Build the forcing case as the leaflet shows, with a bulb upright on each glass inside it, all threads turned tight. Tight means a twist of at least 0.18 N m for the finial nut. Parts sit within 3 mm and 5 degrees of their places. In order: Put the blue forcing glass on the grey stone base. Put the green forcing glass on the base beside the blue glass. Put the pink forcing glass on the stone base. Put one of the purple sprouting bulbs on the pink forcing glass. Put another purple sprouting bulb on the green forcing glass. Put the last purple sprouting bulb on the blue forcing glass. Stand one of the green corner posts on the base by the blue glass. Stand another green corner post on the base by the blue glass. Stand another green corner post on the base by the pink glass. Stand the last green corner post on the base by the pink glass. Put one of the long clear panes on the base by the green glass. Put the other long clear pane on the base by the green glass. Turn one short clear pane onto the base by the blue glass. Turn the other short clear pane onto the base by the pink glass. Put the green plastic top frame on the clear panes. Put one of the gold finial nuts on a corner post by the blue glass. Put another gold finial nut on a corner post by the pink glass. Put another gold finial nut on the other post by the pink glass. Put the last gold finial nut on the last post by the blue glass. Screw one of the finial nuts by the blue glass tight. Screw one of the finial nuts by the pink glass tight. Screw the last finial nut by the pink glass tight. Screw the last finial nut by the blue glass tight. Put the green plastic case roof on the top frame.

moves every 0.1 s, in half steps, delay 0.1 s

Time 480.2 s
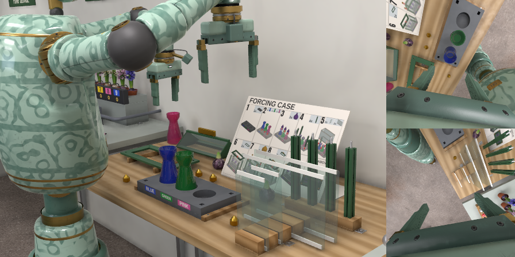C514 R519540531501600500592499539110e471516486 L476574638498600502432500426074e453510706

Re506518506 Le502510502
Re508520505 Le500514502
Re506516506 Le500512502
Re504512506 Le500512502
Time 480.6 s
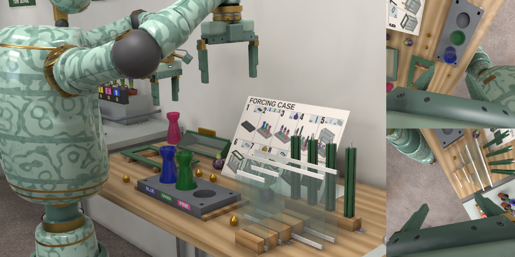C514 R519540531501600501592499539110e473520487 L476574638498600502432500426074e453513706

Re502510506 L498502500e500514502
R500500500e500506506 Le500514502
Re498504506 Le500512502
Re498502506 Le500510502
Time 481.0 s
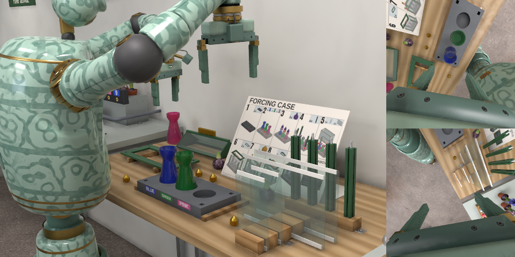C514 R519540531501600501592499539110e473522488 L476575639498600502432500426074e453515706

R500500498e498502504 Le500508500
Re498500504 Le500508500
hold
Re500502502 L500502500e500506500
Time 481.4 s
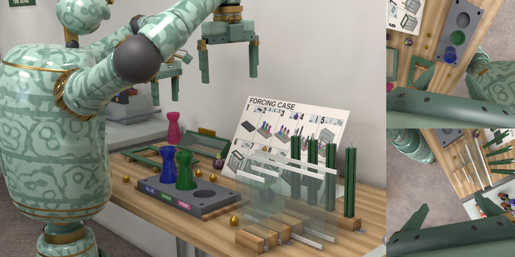C514 R519540531501600501592499539110e473523489 L476574639498600503432500426074e453517706

hold
R498502500
hold
hold
hold
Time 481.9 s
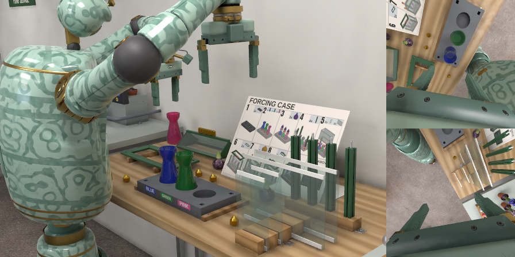C514 R519541531501600501592499539110e473523489 L476575639498600503432500426074e453518706

L498506526500498500506
R500500500 L498510554
L496516583498496500500
L496518599500492498500
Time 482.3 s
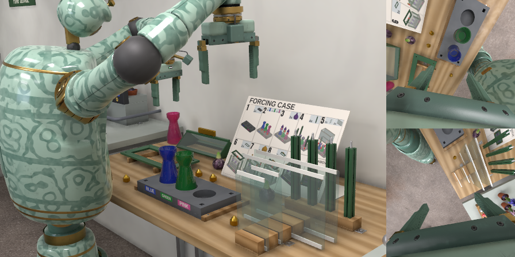C514 R519541531501600501592499539110e473523489 L476576646498600502433500426080e451519711

L496520607500492498500
L497520609500492500500
L497522611502492500500
L497520611502492500500
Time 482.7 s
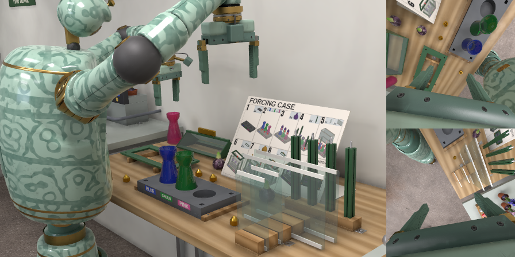C514 R519541531501600501592499539110e473523489 L475580669498600501438500421080e437527727

L497520611500492500500
L497520611500492500500
L497522613502492500500
L497520611502492500500
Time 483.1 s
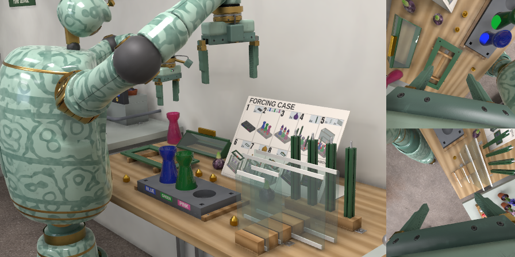C514 R519541531501600501592499539110e473523489 L475585693498600500443499418080e420535737

L497520611502492500500
L499520610502492498500
L499520612502492498500
L499520610502492500500
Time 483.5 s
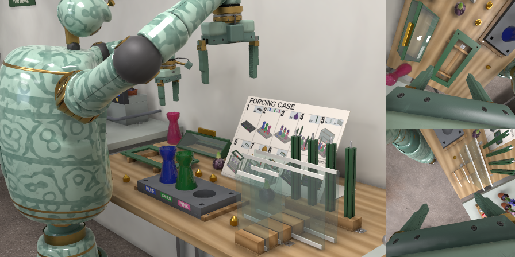C514 R519541531501600501592499539110e473523489 L474590717499600501448500415080e408542741

L499520610500492500500
L499520610500492498500
L497520611502492498500
L497520611502492498500
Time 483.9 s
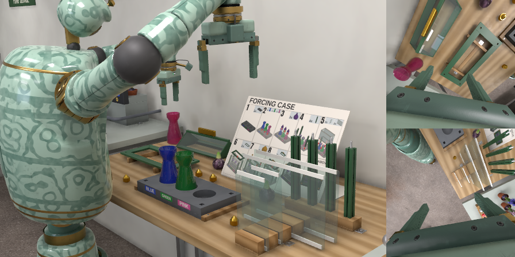C514 R519541531501600501592499539110e473523489 L474594740499600500453499412080e402546743

L499522612502492500500
L501522610502492500500
L501526608502492498500
L500532606502492498500
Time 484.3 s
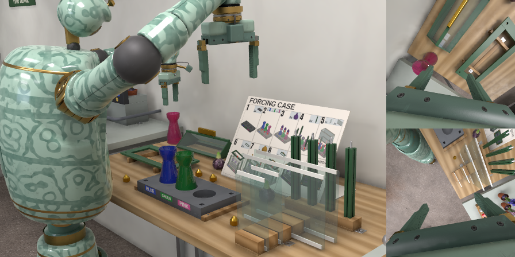C514 R519541531501600501592499539110e473523489 L473599764498600500458499409080e403548743

L500538598502494498500
L501544590502494498500
L501544562
L503536532502498500500
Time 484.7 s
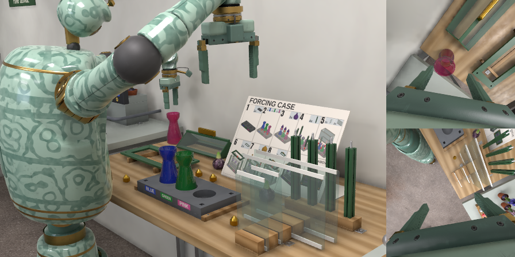C514 R519541531501600501592499539110e473523489 L472608784499600499462499407080e413551741

L503520512
hold
L502500500
hold
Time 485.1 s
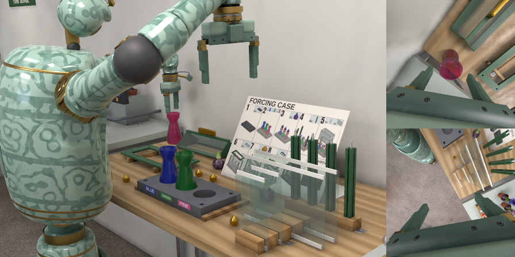C514 R519541531501600501592499539110e473523489 L473612786499600500463499407080e418553740

L500502500
L502512500502498498500
L506522498
L504532498
L500538500
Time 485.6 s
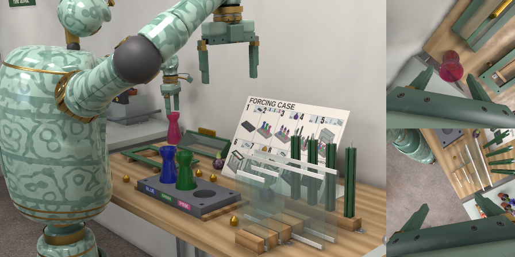C514 R519541531501600501592499539110e473523489 L473615786500600500464500407080e418554740

L500534500
L500524500
L500512500
hold
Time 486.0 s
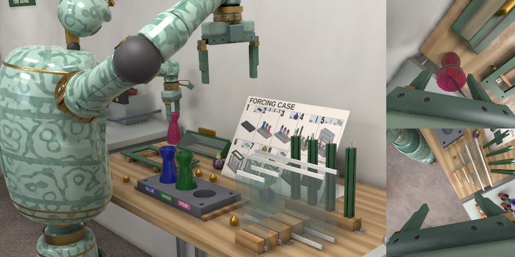C514 R519541531501600501592499539110e473523489 L474622786500600500463500407080e419557739

hold
L498498500502500500474
hold
hold
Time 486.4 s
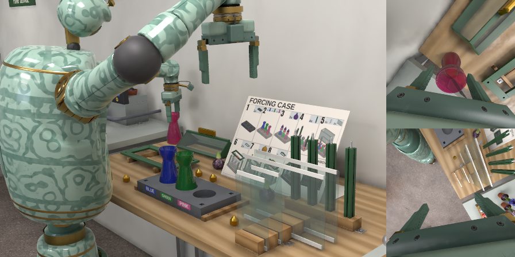C514 R519541531501600501592499539110e473523489 L474622786500600501463501407062e419558739

hold
L500496498
L500484498500500500494
L500472500
L500468500
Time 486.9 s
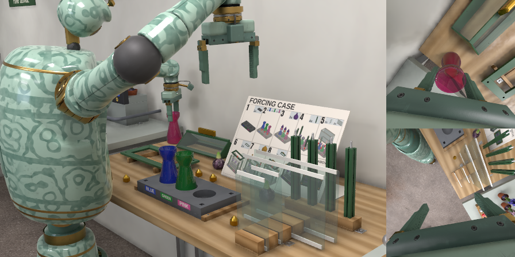C514 R519541531501600501592499539110e473523489 L474621786500600501464501407059e418557739

L498474498
L498484498
L498494500
hold
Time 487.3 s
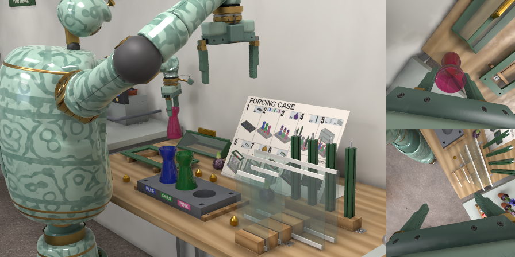C514 R519541531501600501592499539110e473523489 L474616786500600501463501407059e417555740

hold
L500472496
L501444488
L505424467e477464508
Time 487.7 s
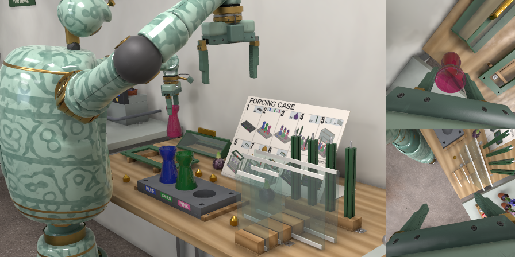C514 R519541532501600501592499539110e473523489 L474612786500600501464501407059e417555740

L510422443
L512438419498500500500
L514458401
L517474390
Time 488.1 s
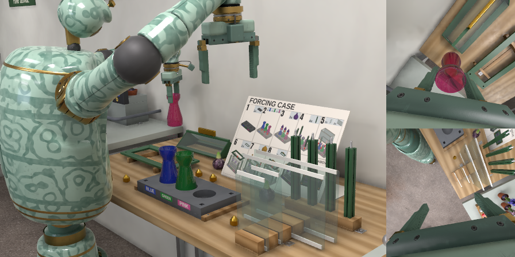C514 R519541531501600501592499539110e473523489 L476598772500600502464502407059e410548742

L519480384
L517482388
L517484384
L519484386
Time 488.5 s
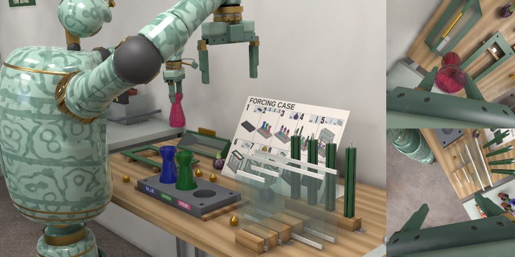C514 R519541531501600501592499539110e473523489 L480594749500600502464502407059e407546742

L519484384e526478494
L517484386e533476491
L517482384
L519484384
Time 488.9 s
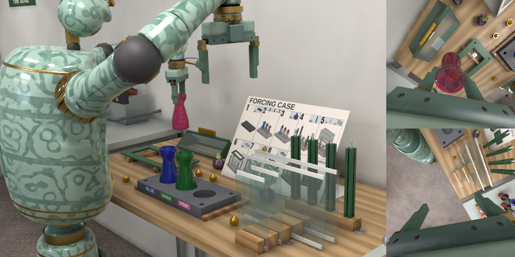C514 R519541531501600501592499539110e473523489 L484591725500600502464502407059e412543741

L519482386
L517482386
L517482386
L517484386
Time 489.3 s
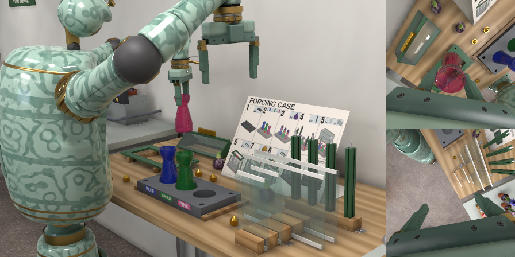C514 R519541531501600501592499539110e473523489 L487587701500600502464501407059e423538737

L517484388
L519482388
L517482388
L517484388
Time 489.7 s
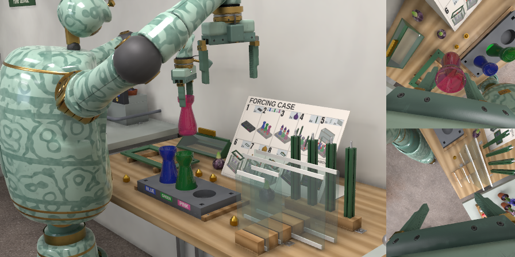C514 R519541531501600501592499539110e473523489 L491584677500600502464502407059e437532728

L517482386
L519482388
L519482386500500498500
L517484386
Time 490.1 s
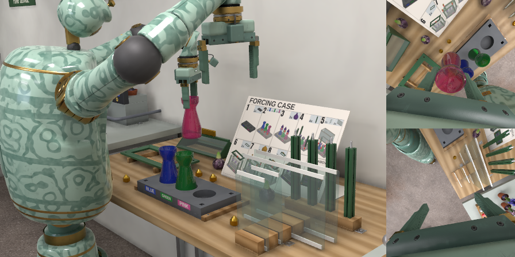C514 R519541531501600501592499539110e473523489 L495581653500600502464502407059e451525714

L517484386
L519482388
L519484388
L517494390
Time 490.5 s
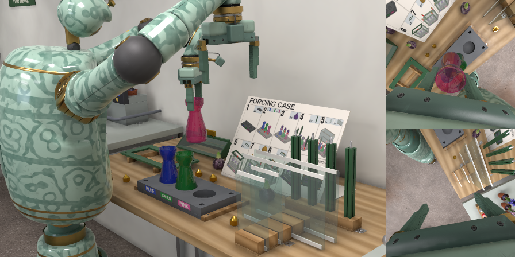C514 R519541531501600501592499539110e473523489 L499578629501600502464502407059e462520694

L516508396
L513534417
L511562439
L507590467
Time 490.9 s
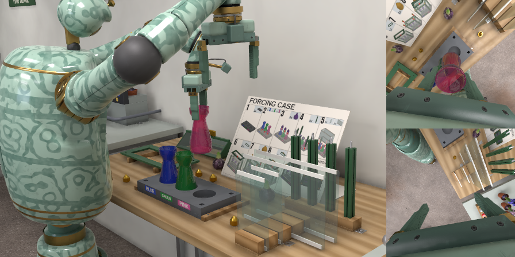C514 R519541531501600501592499539110e473523489 L502583609501600502464502407059e468521674

L503602490e522568494
L500600498e518572503
L500584500e512558501
L498560500
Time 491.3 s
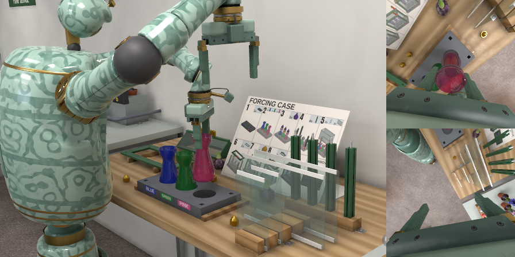C514 R519541531501600501592499539110e473523489 L502603606501600501464502407059e472535671

L498538502
L498518502
hold
hold
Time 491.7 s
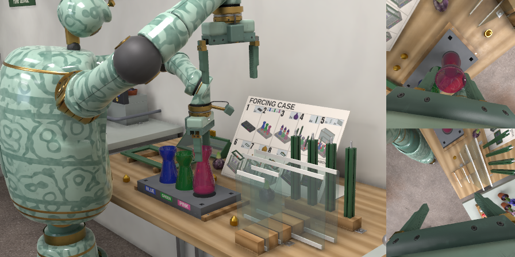C514 R519541531501600501592499539110e473523489 L502611606501600501463502407059e473541671

hold
L500498500
L500500500
L500510500
L500522500502500500500
L498530500
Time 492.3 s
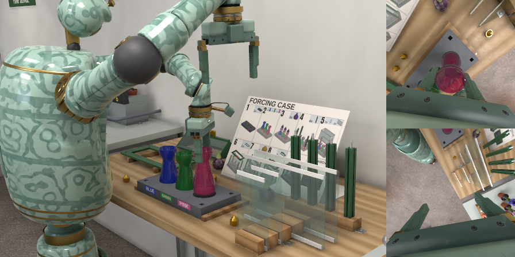C514 R519541531501600501592499539110e473523489 L503612606501600502464502407059e473542671

L498530500
L500524500
L498518500
hold
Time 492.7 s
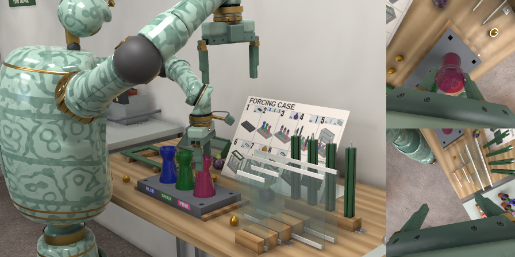C514 R519541531501600501592499539110e473523489 L502619606501600502464502407059e474546670

hold
L500500500
hold
L500500500500500500515
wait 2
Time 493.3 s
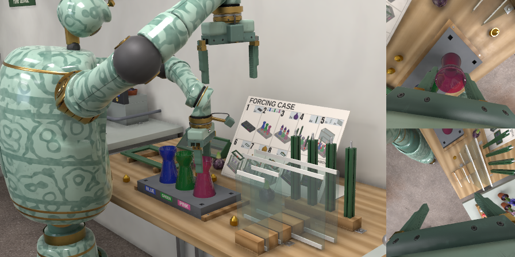C514 R519541531501600501592499539110e473523489 L502619606501600502464502407073e474546670

hold
L498494500
L498474500
L498450502
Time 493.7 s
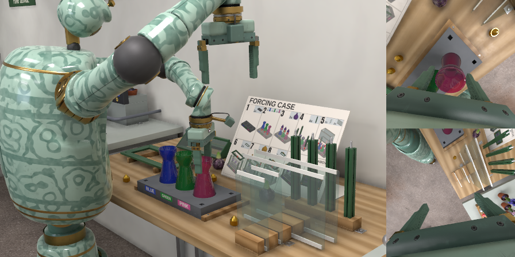C514 R519541531501600501592499539110e473523489 L502619606501600502463502407074e474546670

L497436508
L493432519
L484434545
R500500504 L476442572
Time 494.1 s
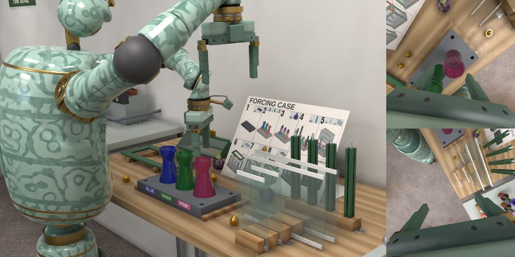C514 R519541531501600501592499539110e473523489 L501605609501600502464503407074e472538672

R506510524500498500500 L469452589
R515522543500496500460e522496518 L466460597
R525534566500494500460e532494530 L466468599
R531542584500492500460 L466472603500500502500
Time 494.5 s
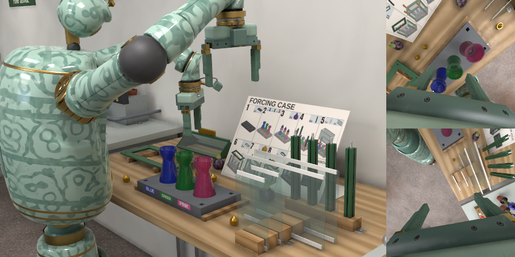C514 R522544537500600500591500540092e475523491 L495595628502600502464502407074e467530690

R533548592500490500460 L464474605
R535548592500490500460 L464478603
R535550594502490498500 L464476603
R536550595502490498500 L464478603500500502500
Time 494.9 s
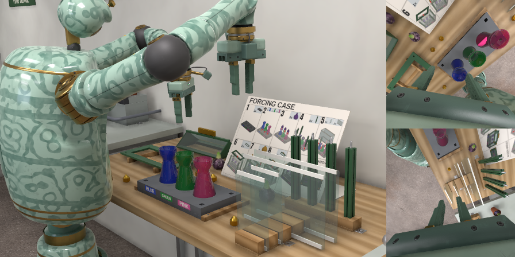C514 R529554556500600499588501547028e486524501 L488590649501600501464502407074e455527710

R535550594502490500500 L464478603
R535550592502490500500 L464478601
R535552590502490498500 L464478601
R535558588500490498500 L464478603
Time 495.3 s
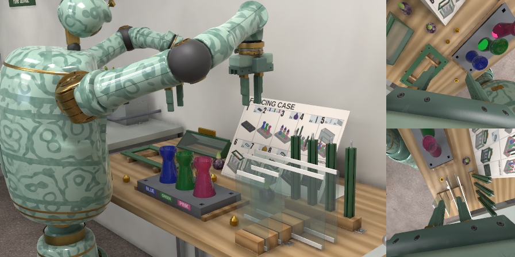C514 R537565576499600500585501553028e497528516 L481585671501600501464501407074e437527726

R533566584500490498500 L464476605
R530572578502490498500 L466478603500500502500
R527578568502492500500 L466478601
R525586562500494500500 L464478601
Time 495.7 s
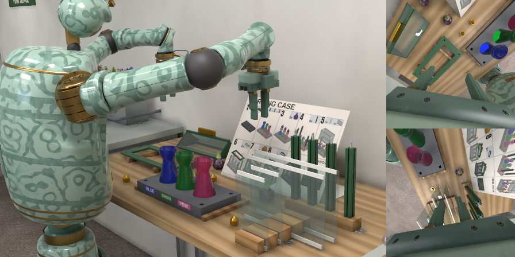C514 R544580593500600500581500559028e505534531 L474580693501600500464501407074e418530737

R520592555500494498500 L464478603
R518600547502494498500 L464478603
R515602537502496498500 L466478599
R512604527500496498500 L469480591
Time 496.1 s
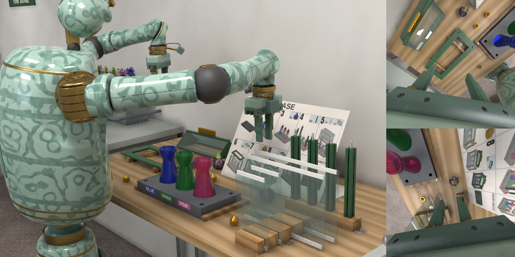C514 R548600605499600500579501562028e508545543 L466575715501600500464500407074e402535741

R510604519e498568526 L474484572
R505598512 L482490550
R502578504 L490494527
R502552500
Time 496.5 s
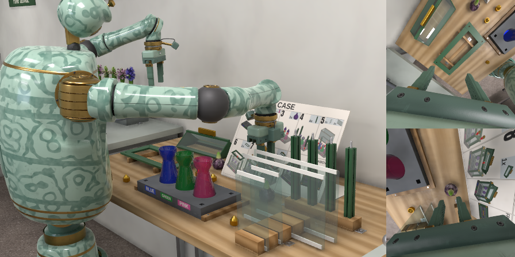C514 R550622608499600499578501563028e508558550 L462572728500600501464501407074e394539742

R502526500
R500508500
hold
hold
hold
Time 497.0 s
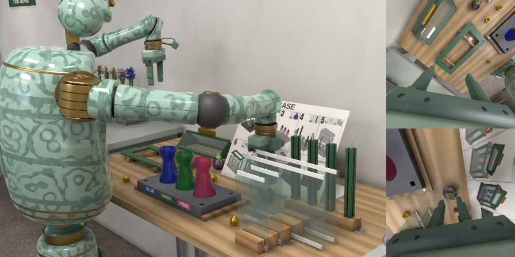C514 R550627609500600499578500563028e508562551 L462572729500600501464501407074e393539742

hold
R498498498
R498496498
hold
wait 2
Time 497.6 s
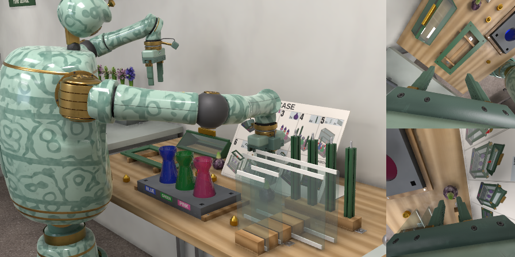C514 R550626608500600499578500563028e508562551 L462572729500600501464501407074e393539742

R500512498502500500500
R500524496
R500530496502500500500
R500530500
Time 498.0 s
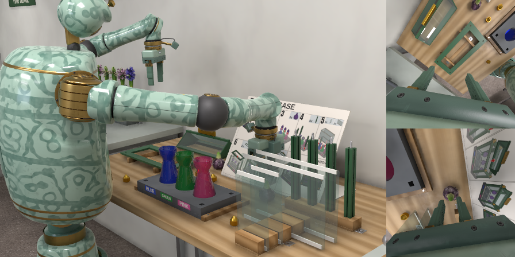C514 R550630608500600500578500563028e508564550 L462572729500600501464501407074e393539742

R498528500
R498522500
R500510500
hold
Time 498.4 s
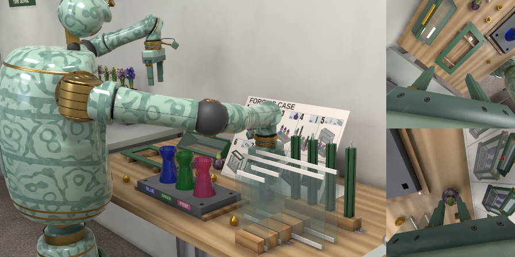C514 R550635608500600501578500563028e507567551 L462572729500600501464501407074e393539742

hold
R498498500500500500497
hold
hold
R500500498500500500497
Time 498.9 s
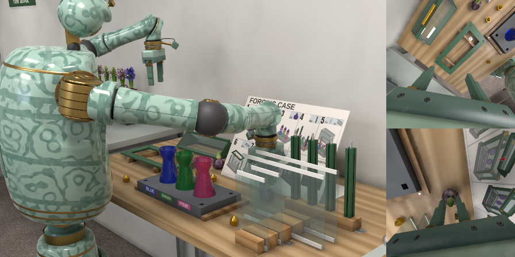C514 R550635608500600501578500563025e507567551 L462572729500600501464501407074e393539742

hold
R498500500500500500497
hold
R498498500500498500497
